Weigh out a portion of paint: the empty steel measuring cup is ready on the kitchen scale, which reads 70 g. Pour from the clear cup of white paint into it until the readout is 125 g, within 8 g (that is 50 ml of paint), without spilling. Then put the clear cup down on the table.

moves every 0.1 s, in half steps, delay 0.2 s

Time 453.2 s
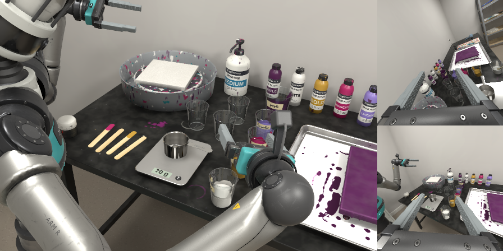C534 R529602400492526596598522502080e477622331 L466596537599514496491540409080e389650520

hold
R500506502
R501518504498500498500
R502536511497498495500
R502556517497496495500
R503576523495496495500
R502590529495496493500
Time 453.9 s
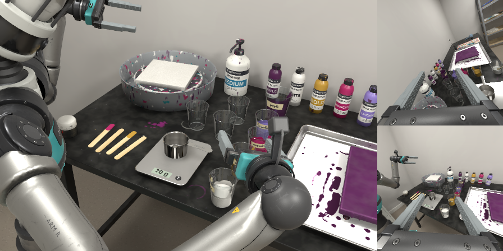C534 R529608402492528596598520503080e477624331 L466596537599514496491540409080e389650520

R501596533494496490500
R503598535494496490500
R504596538494496490500
R502594539494496490500
R501594541494496490500
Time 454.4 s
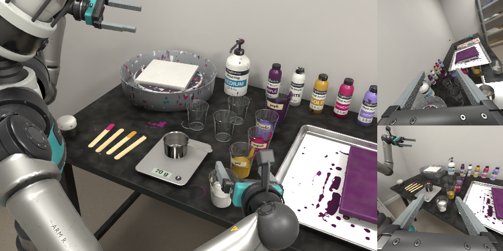C534 R530636411490534594599512506080e474635336 L466596537599514496491540409080e389650520

R501594543494496490500
R502592546494496490500
R500590547494496490500
R499584543493496492500
R498574536493496492500
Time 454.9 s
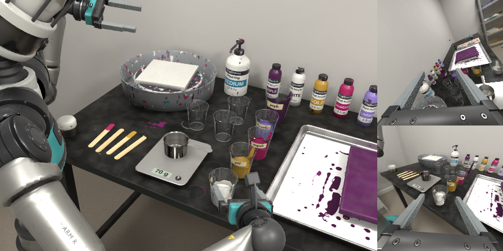C534 R530661423489539591599503510080e474645344 L466596537599514496491540409080e389650520

R498556528
R498538518
R500520508
hold
hold
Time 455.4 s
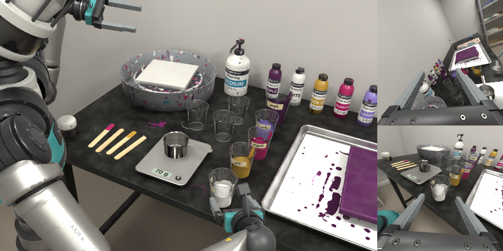C534 R530674430489542590599500512080e474649350 L466596537599514496491540409080e389650520

hold
R500500500
R499502504
R497506514
R496512528
R494524548
R490532563
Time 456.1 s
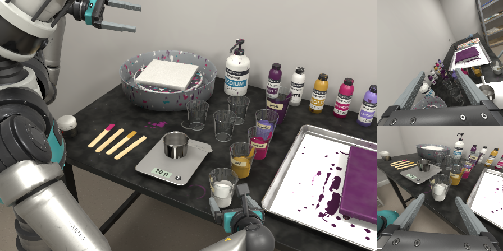C534 R529676432489542590599500512080e474650352 L466596537599514496491540409080e389650520

R488536573
R491534572
R493530562
R495524550
R497516534
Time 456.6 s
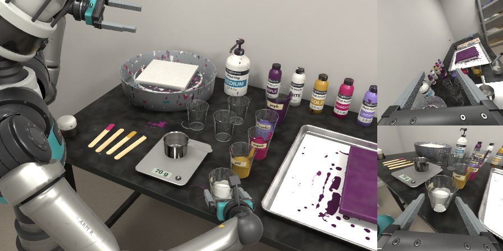C534 R527683448489542590599500512080e475654361 L466596537599514496491540409080e389650520

R498508520
R498504508
hold
hold
R500498500500500500497
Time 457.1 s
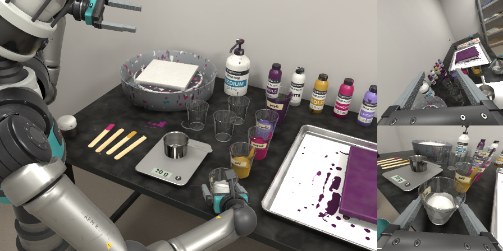C534 R526687456489542590599500512080e476655367 L466596537599514496491540409080e389650520

hold
R500500500500500500497
hold
R500500500500500500497
hold
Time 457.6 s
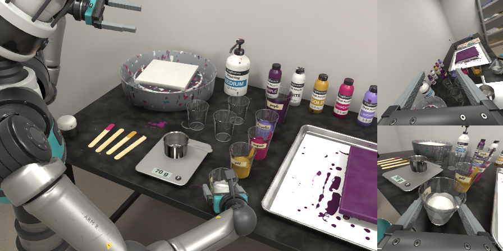C534 R526687456489542590599500512074e476655367 L466596537599514496491540409080e389650520

R500500500500500500497
hold
R500500500500500500497
hold
R500500500500500500497
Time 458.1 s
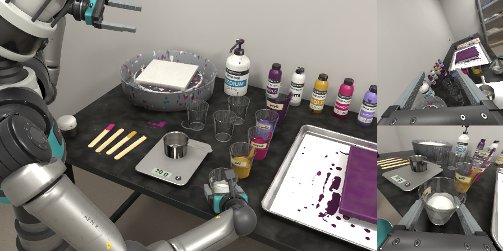C534 R526687456489542590599500512068e476655367 L466596537599514496491540409080e389650520

hold
hold
R500494500500500500497
R500484500
R498464502500496500500
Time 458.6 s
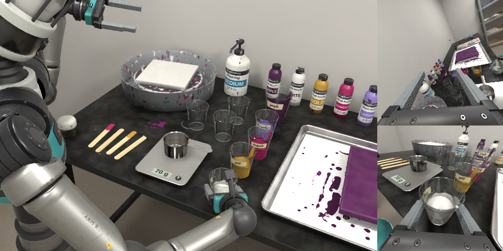C534 R526687456489542590599500512064e476655367 L466596537599514496491540409080e389650520

R493442505500492500500
R479428514500486500500e516484501
R460422526500478500500
R444430539500472502500
R432446549499472504500
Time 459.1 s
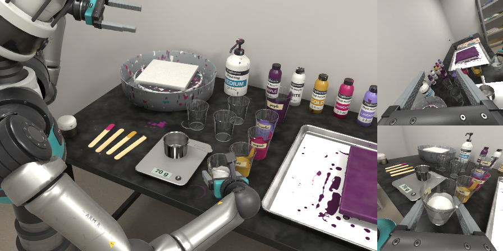C534 R523674458482542589598500520064e479652366 L466596537599514496491540409080e389650520

R425462555496476509500
R420474558492480519500
R422486557489484524500
R427494554486488528500
R432500551483492529500
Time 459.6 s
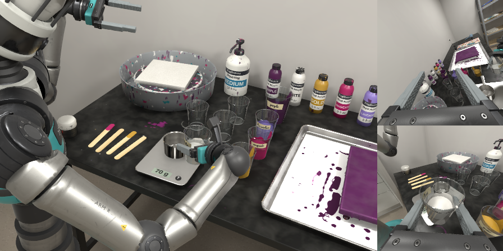C534 R503662473458543580591511541064e484649375 L466596537599514496491540409080e389650520

R436502548482494527500
R442506543480494526500
R444508539478496526500
R449508536478498524500
R454510533479498522500
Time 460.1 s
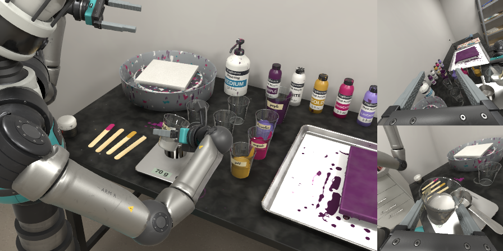C534 R486663486442542569581541542064e484649388 L466596537599514496491540409080e389650520

R466510525482498519500
R478508518487500512500
R488506508492500507500
R495502503
hold
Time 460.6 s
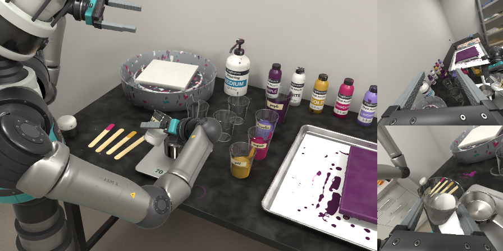C534 R476665493434543562571561535064e483647398 L466596537599514496491540409080e389650520

hold
hold
hold
hold
hold
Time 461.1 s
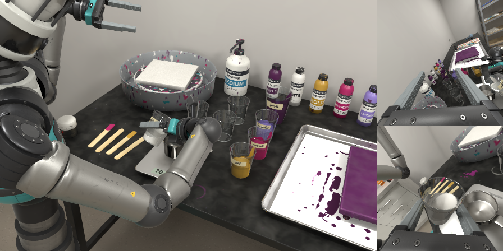C534 R476665493434542562571561535064e483647398 L466596537599514496491540409080e389650520

hold
hold
R502500500495504505500
R505500503487508512500
R505500505482512517500
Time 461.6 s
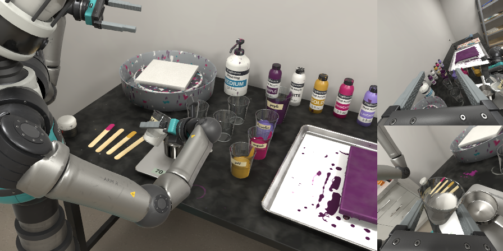C534 R476666493434542562571562533064e483647398 L466596537599514496491540409080e389650520

R503500507479514520500
R501500506479514520500
R499500504479514520500e497504505
R497500503480512518500
R497498503484510515500
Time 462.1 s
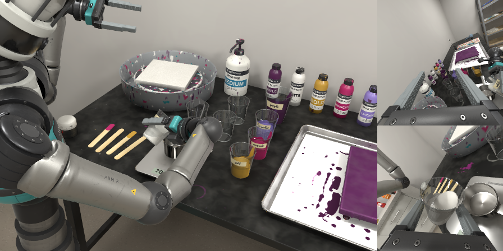C534 R477666495434542562561578512064e483647399 L466596537599514496491540409080e389650520

R501498504490506510500
R502500502490506508500
R500500502490506508500
R500500502492506507500
R502500502492504507500
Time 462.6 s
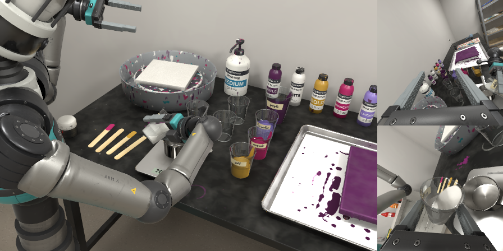C534 R476666495434542562552585498064e483647400 L466596537599514496491540409080e389650520

R500500502492504508500
R500500502492506508500
R500502502492506508500
R502500502490506508500
R502500502492504507500
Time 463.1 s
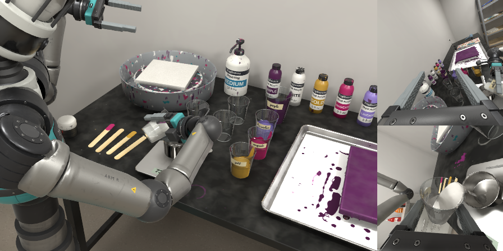C534 R476666496434542562546588490064e483646401 L466596537599514496491540409080e389650520

R502500502495502503500
R500500500498502502500
hold
hold
hold
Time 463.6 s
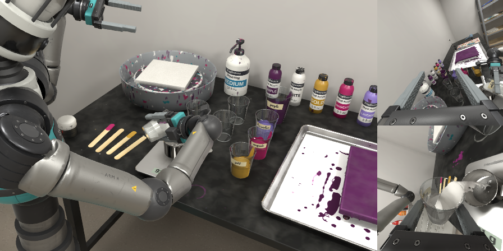C534 R477666496434543562542589484064e484646401 L466596537599514496491540409080e389650520

hold
hold
R500500500500500502500
R500500500497502503500
R500500502497502503500
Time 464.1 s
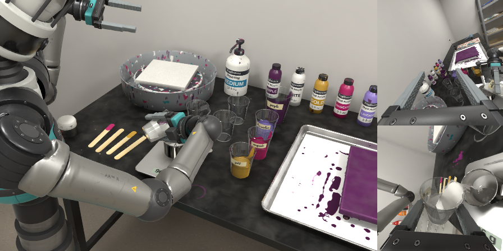C534 R477666496434542562542589484064e484646401 L466596537599514496491540409080e389650520

R502500502497502503500
R502500502495502503500
R500498500495502503500
R500500500
R500500500498502502500
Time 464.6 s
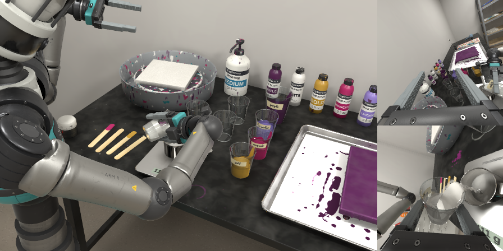C534 R477666497434542562539590480064e484646401 L466596537599514496491540409080e389650520

R500500502497502503500
hold
hold
R502500500498502502500
hold
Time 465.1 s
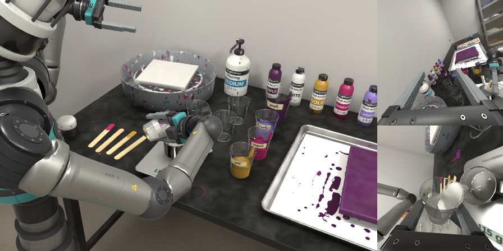C534 R477666497434542562537590478064e484646402 L466596537599514496491540409080e389650520

R500500500500500500500
hold
hold
hold
hold
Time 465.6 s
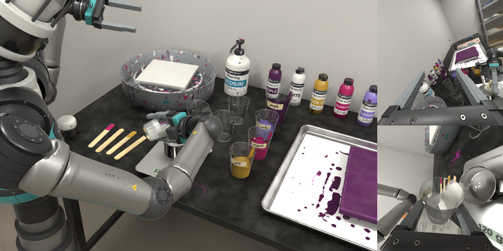C534 R477666497434542562536590477064e484645402 L466596537599514496491540409080e389650520

hold
R500500500498502502500
hold
hold
hold
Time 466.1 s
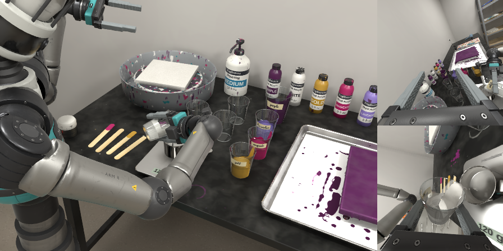C534 R477666497434542562535590476064e484645401 L466596537599514496491540409080e389650520

hold
R500498498508494493500
R499498496516490485500
R497498493521486480500
R498500491523486478500
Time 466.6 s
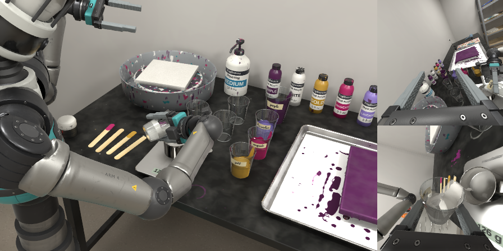C534 R477666497434542562541589482064e484646401 L466596537599514496491540409080e389650520

R499500494523486480500
R499498496520488482500
R499498496518488483500
R501500496516490485500
R503500497515490487500
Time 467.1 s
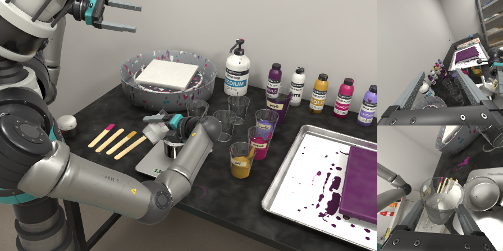C534 R476666495434542562558582506064e483647399 L466596537599514496491540409080e389650520

R501500496515490487500
R501498496515490487500
R501498496516490485500
R499500496516490483500
R500500492518490481500
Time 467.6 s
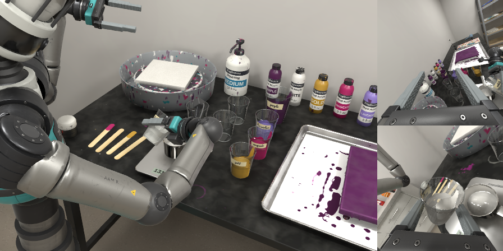C534 R477665494434542562566571523064e483647399 L466596537599514496491540409080e389650520

R512494484521492480500
R528490475523494478500
R542488468526498475500
R551488462524502473500
R556490459522504472500
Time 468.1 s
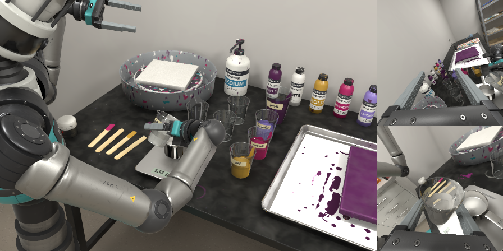C534 R481664490437542565576553539064e484648395 L466596537599514496491540409080e389650520

R560492458522504474500
R564496452522506472500
R568498449520508472500e494506454
R575506445517510471500e493506456
R580512442514514474500
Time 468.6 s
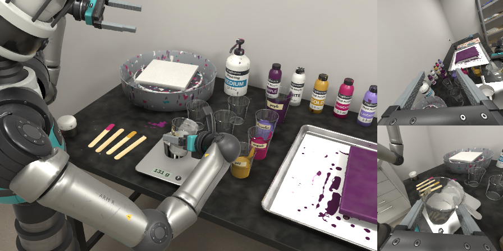C534 R497662477452542577588521543064e485649381 L466596537599514496491540409080e389650520

R581522440509520479500
R578534441505524487500
R570554450501526494500
R560570458500528498500
R541574472500524500500
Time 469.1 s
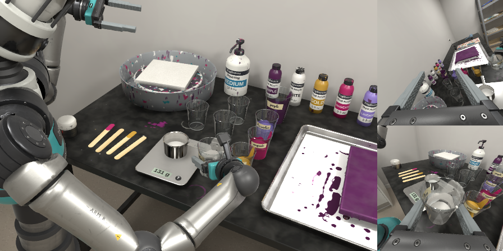C534 R518668462474542587596500528064e482650369 L466596537599514496491540409080e389650520

R524568485500518500500
R511552496500510500500
R504536499
R500522500
R500512500
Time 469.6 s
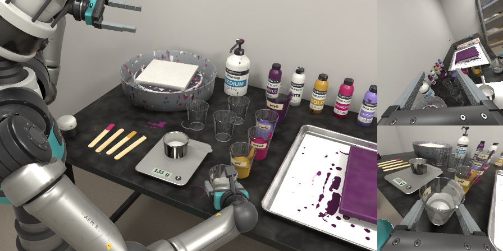C534 R526686456489542590599500513064e476655367 L466596537599514496491540409080e389650520

hold
R500502500
hold
hold
hold
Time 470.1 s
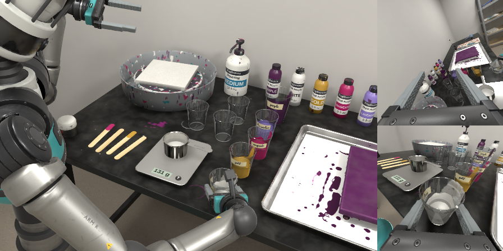C534 R526687456489542590599500513064e476655367 L466596537599514496491540409080e389650520

hold
R500502500500500500516
hold
hold
hold
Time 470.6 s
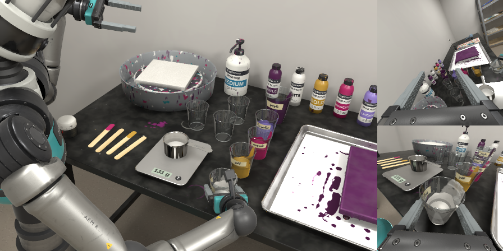C534 R526688456489542590599500513077e476655367 L466596537599514496491540409080e389650520

R500498498
R503492488
R504486470
R505476448
R507466430
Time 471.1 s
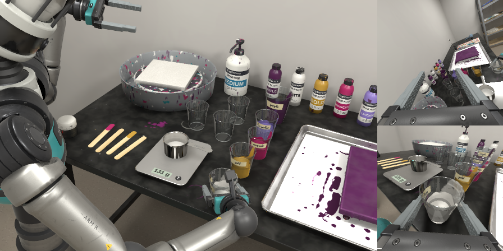C534 R526687454489542590599500512080e476655366 L466596537599514496491540409080e389650520

R510456416
R512448415
R510444426
R506446446
R502456470
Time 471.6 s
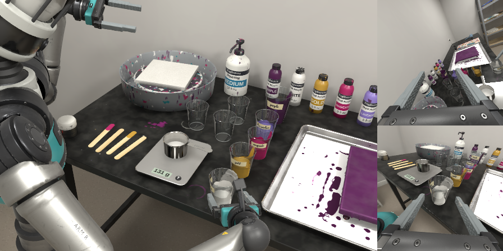C534 R529675434489542590599500512080e475650353 L466596537599514496491540409080e389650520

R503470486
hold
hold
R500500500
hold
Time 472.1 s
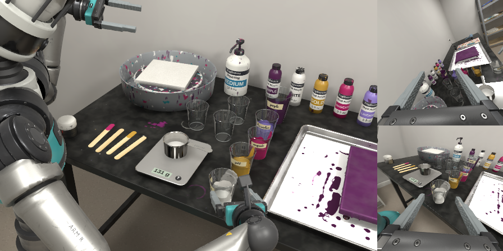C534 R529667428489542590599500512080e475646347 L466596537599514496491540409080e389650520

hold
hold
hold
hold
hold
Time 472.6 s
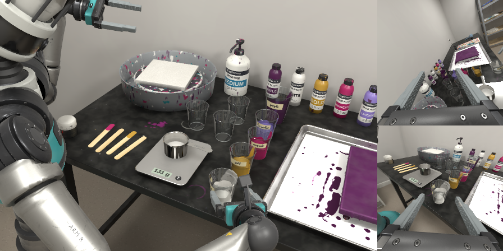C534 R529667428489542590599500513080e475646347 L466596537599514496491540409080e389650520

hold
hold
hold
hold
hold
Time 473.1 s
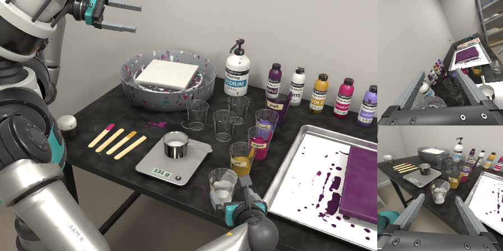C534 R529667428489542590599500513080e475646347 L466596537599514496491540409080e389650520

hold
hold
hold
hold
hold
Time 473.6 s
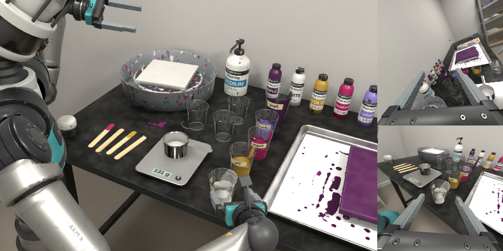C534 R529667428489542590599500513080e475646347 L466596537599514496491540409080e389650520

hold
hold
hold
hold
hold
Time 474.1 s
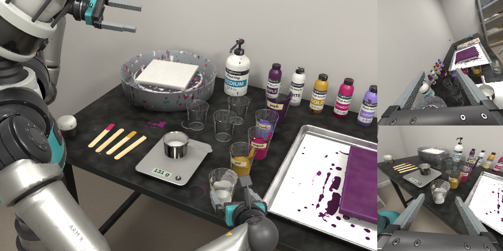C534 R529667428489542590599500513080e475646347 L466596537599514496491540409080e389650520

done
